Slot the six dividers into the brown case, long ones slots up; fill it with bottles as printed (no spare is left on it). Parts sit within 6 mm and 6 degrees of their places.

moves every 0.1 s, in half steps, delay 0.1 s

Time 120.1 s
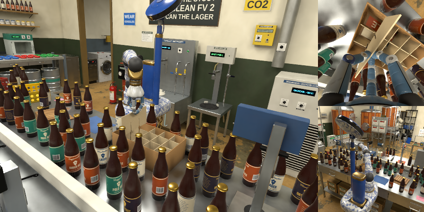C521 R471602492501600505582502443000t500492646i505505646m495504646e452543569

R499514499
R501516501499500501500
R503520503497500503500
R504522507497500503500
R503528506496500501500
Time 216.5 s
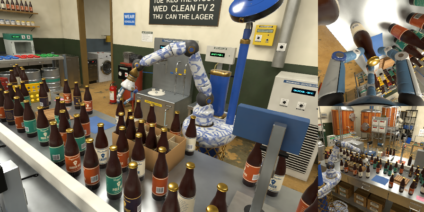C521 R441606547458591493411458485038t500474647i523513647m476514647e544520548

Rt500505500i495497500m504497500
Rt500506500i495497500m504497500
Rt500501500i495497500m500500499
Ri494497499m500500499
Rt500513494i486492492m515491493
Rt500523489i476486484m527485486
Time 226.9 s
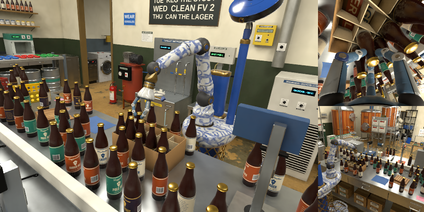C521 R479605490477594476447467422034t500476646i519512646m475514646e558516544

Rt500495500m496502500
Rm501500500
Rm503498501
hold
hold
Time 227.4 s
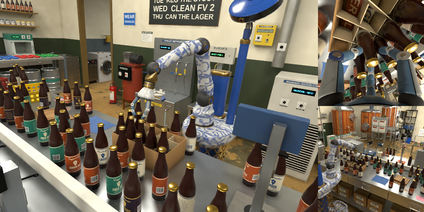C521 R479605490477594476447467422046t500470646i526515646m472516646e558516544

Rm501499500
R500494500t500496500i503502500m498501500
R500472500501500499500t500494500i505503500m496502500
R500446503501502499500
R499426513500508500500
R500424525499516501500m499501500
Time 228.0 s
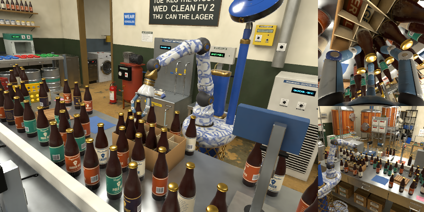C521 R479597490478595477446468422055t500464646i530518647m470517647e561515545

R499440544497526503500
R495464559496534501500
R492486574496538501500
R492496582494540503500
R493504589496540504500
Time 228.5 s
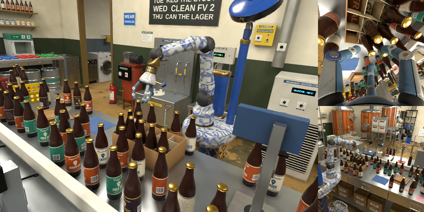C521 R477586502471593480430465438056t500464646i531518647m469518647e568513551

R495506593497540503500
R492510596497540503500
R492514596497538503500
R491514595497538503500
R492514591496536501500
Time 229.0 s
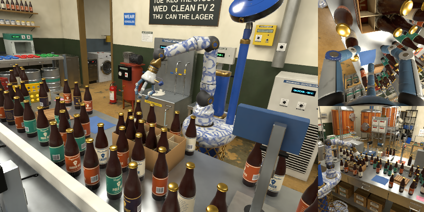C521 R475588527462592488414460467056t500464646i531518647m469518647e576513557

R493512575497526503500
R496510555499514501500
R499504530
R499500510
R499500501
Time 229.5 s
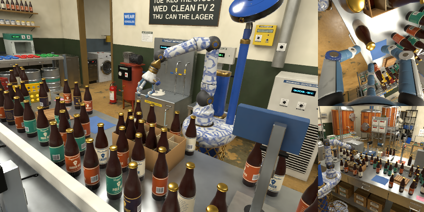C521 R474591544459591493410458486056t500464646i531518647m469518647e578513559

hold
R499502499t500502500i498499500m503498500
R489514489501500501500t500504500i497498500
R480532483t500500501i499499500m502499500
R483548486501500501500t500507499i490494497m511494497
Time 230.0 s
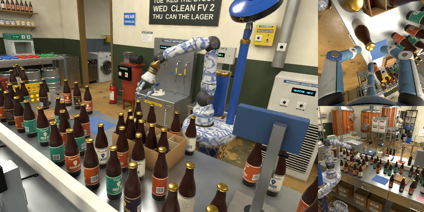C521 R472593543459591493410458486051t500466646i529517647m471516647e577513559

R491552492t500502500i499499500m501500500
R499548499t500507498i493496498m507496498
R500542500t500498500i503502501m496502501
R500526500t500498501i503502501
hold
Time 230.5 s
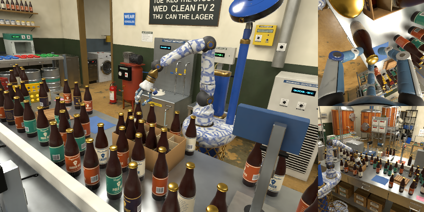C521 R471605542458591494410458485042t500470646i525514646m476514646e570513556

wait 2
Rt500503500i498499500m502499500
Rt500505500i496498500m504498500
Rt500505500
R500500500t500505500i496498500m504498500
Rt500505500i496498500m504498500
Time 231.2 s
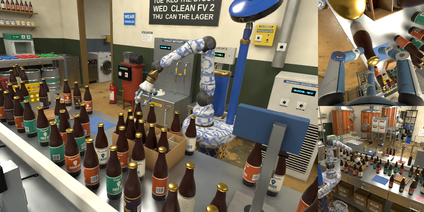C521 R471606542458591494411458485039t500473647i524514646m476514646e570513556

Rt500505500i496498500m504498500
Rt500505500i496498500m504497500
Rt500500499i496498500m499500500
Rt500499499i496497500
Ri496497500
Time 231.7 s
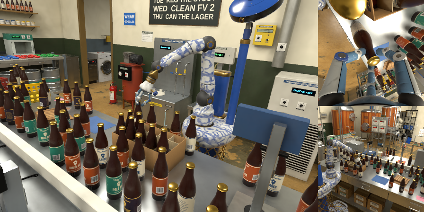C521 R471606542458591494411458485030t500477647i518511646m478513647e570513556

Ri496497500
Rt500504499i495497498m506497498
Rt500512495i486492492m516491493
Rt500516493i481489488m521488489
Rt500517492i478487485m523487487
Rt500519490i475485482m525486484
Rm525486485
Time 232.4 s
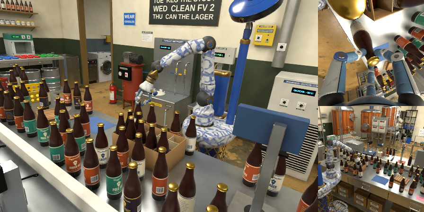C521 R471606542458591494410458485025t500479645i515509646m480511646e570513555

Rt500519491
Rm525487485
R500498500
R500494500500500494500
R499486499501500490500
R497480500500500489500t500520490i473486481m526486484
R500470500501500490500t500523488i470485478m529485481
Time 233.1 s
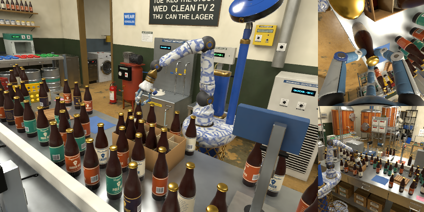C521 R471605542463593494409462485024t500479645i516507646m481510645e568513555

R503444503t500525485i467483474m532484477
R506420500500498497500t500526484i466483472m533483475
R507402496t500526485m533483476
R510394490i465483472
R513394479499490501500
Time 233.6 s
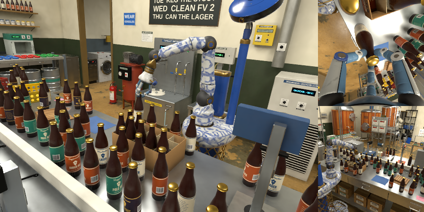C521 R472590542467594494407466484022t500480645i516508646m482510645e572513556

R517396466496476501500
R522412452493468501500
R527424439492464503500
R535440428492462503500
R541452422490462501500
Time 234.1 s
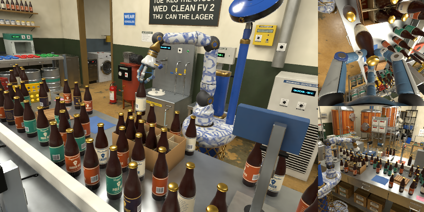C521 R476566531467593484413464467022t500481645i516508646m482511645e577513559

R548468421490464501500
R552478422490462501500
R552488425492462503500
R548496423492462503500
R535508425490462501500
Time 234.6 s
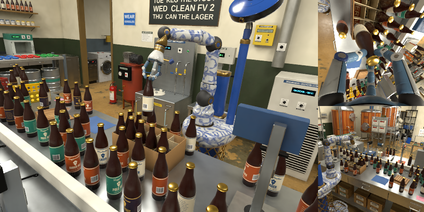C521 R488559510474591467429459443022t500481645i516508646m482511645e580513560

R521522428492466500500
R507540431494476500500
R497550441496488501500
R493548459t501524486i464483471m534484475
R491536477497498500500
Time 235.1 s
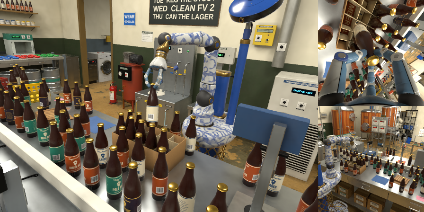C521 R493568490482589458445455429022t500481645i516508646m482511645e575513557

R496518490
hold
R501498501
hold
hold
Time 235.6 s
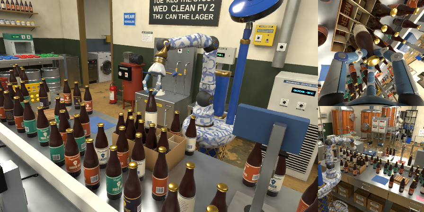C521 R492572488483589457445455429022t500481644i516508646m482511645e574513556

hold
R499498501
R499502501
R497506500
R497508500t501524487i463484470m533483476
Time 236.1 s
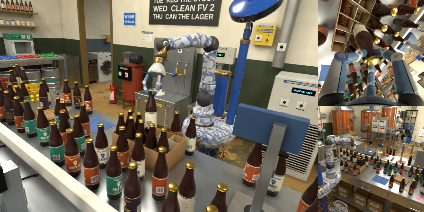C521 R492572488483589457445455429022t500481644i516508646m482511645e574513555

R496508499
R497506500
R497506500
R497506500
R497508500t501523487
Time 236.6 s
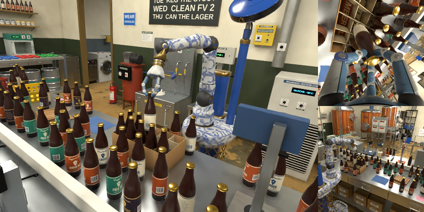C521 R491575488483589457445455429022t500481644i515508646m482511645e573513555

R500508500
R501506501
R500502506
R499500507t501523488i463483469
R497498508t501523488
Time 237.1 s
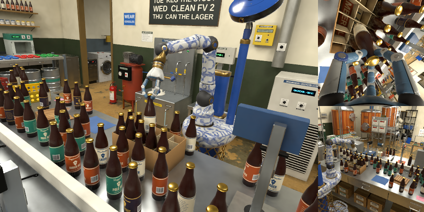C521 R491578488483589457445455429022t500481644i515508646m482511645e573513554

R499498507t501523488
R499500507t501523487
R500504506t501523487i462483468
R500506503t501523487
R500504500t501523487
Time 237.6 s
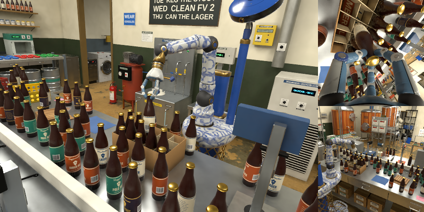C521 R490579489483589457445455429022t500481645i515508646m482511645e573513555

R500500500t501523488i462483469
R501498501t501523488m534484476
Rt501523488
Rt501523488
R501498496501500501500t501523488
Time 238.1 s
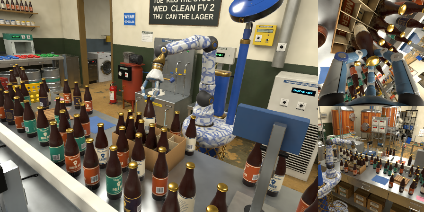C521 R490580489483589457445455429022t500481645i515508646m482511645e573513555

R503500486507500501500t502523488
R504502476513500501500t502523488
R504504473514500503500t502522488
R506504475516500504500t502522487i462484468
R506504475516500504500t502522488
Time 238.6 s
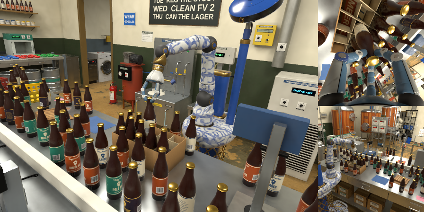C521 R491581485481592465446461426022t500481645i515508646m482511645e571513552

R504508476513500504500t502522488
R504516479511500503500t502522488
R504530487507500501500t502522488
R501548496t502522488
R500560500t502522488
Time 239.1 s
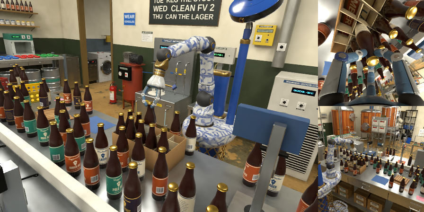C521 R492589480480595475447468422022t500481645i515509646m482511645e567514547

R500564500t502522488
R501556501t502522488
R501542501t502522488
R501526501t502522488m534485476
R501518501t502522488
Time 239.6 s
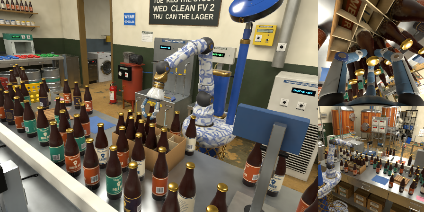C521 R492602480480595475447468422022t500481645i515509645m482511645e564514544

R501512501t502522488i462484469
Rt502522488
Rt502521488i463484470
Rt502521488
Rt502521488i463484469
R500502500t501511495i478491487m519492490
Rt500500501i499500500m501500500
Rt500499500i501500500m499500500
Rt500498500i501500500m499500500
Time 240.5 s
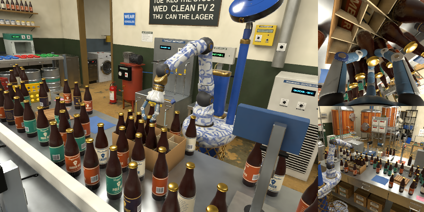C521 R492605480479594474447467422026t500480646i516510646m480512646e563515544

Rt500498499i501500499m499500499
Rt500497500i501501500m499501500
Rt500492501i509505500m494503500
Ri510506500m493504500
Ri507504500m496502500
Rt500498501m499500501
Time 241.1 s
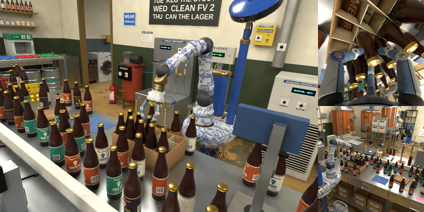C521 R492605480479594474447467422043t500471646i525515646m474515646e563515543

R500498500
hold
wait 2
R500470500t500494500i505502501m495503500
R500438497
R497416483
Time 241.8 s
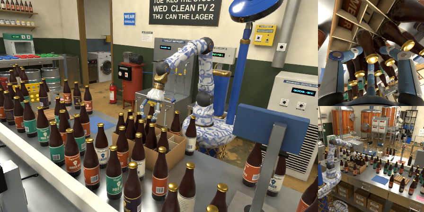C521 R492599479479594474447467422052t500466647i530517647m470517647e565514545

R493414462501500499500
R487440428
R483470401
R480498387499502499500
R481510386
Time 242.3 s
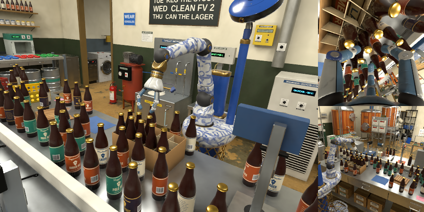C521 R489586463480595475446469422056t500464647i531517647m468518647e560516538

R484516388
R484518394497500500500
R487518414
R491514438
R496506467
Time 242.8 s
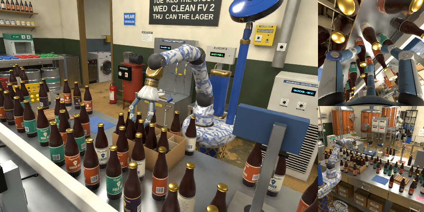C521 R485590438481595475445469422056t500464647i531518647m468518647e548527519

R497502489497500500500
hold
hold
R497518489499502501500t500503500i497499500m503499500
R494538480t500505500i495497500m505497500
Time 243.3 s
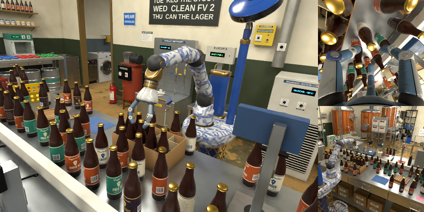C521 R484591435481595474445468423056t500464647i531517647m469518647e547529516

R494552483t500505500i495497500
R497554492t500505500i495497500m505497500
R499548496t500505500i495497500m505497500
R500542497t500505500i495497500m505497500
R500526500t500505500i495497500m505497500
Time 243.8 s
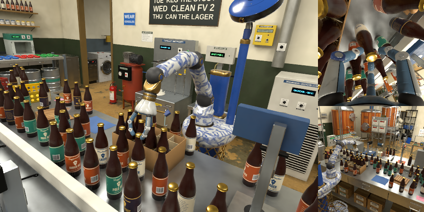C521 R483604432481595474445468423039t500473647i524513647m476514647e545532512

Rt500505500i495497500m505497500
Rt500505500i495497500m501500500
Rt500505500i494497500
Rt500505500i494497500
Rt500501500i498499499m503498499
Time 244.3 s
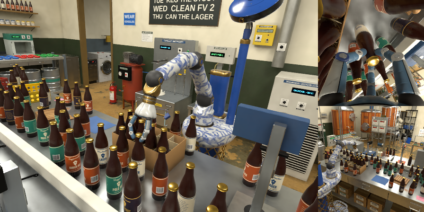C521 R483606432481595474445467423027t500480647i517510648m478513647e545532512

Rt500511495i485491491m517489492
Rt500522487i472484479m530482481
Rt500529481i464480470m537478471
Rt500526484i468482475m534480475
Rt500519490i475486483m528483483
R500498500i475487483m527484483
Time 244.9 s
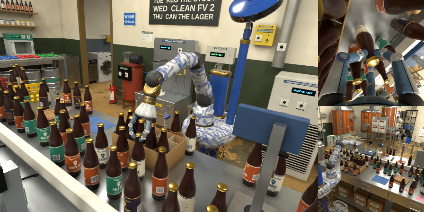C521 R483606432481595474445468423022t500483645i514508646m480512646e545533512

R500496500
R500482500503500497500
R499464499504500496500
R499438499503500497500t500522487i472485479m531482479
R504414501t500525485i469484476m534481476
R516398499t500527483i467482473m537480472
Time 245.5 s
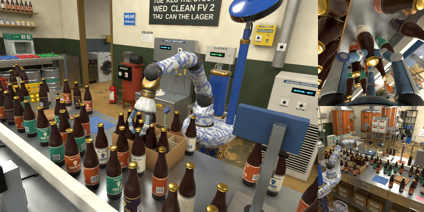C521 R483595432483596476444471423021t500482646i514508646m480511646e544533511

R530392496
R548402494496500499500
R566412495493500499500
R582424500493500499500
R592434504493500499500
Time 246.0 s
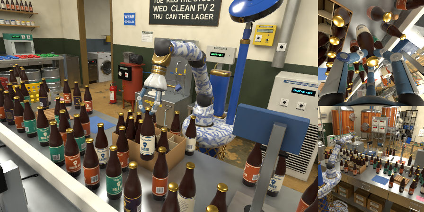C521 R495573430483595473444468424021t500483645i514508646m480511646e549530513

R595444515493498499500
R593450531493498499500
R587456552493500499500
R577464570493500499500
R556474589493500499500
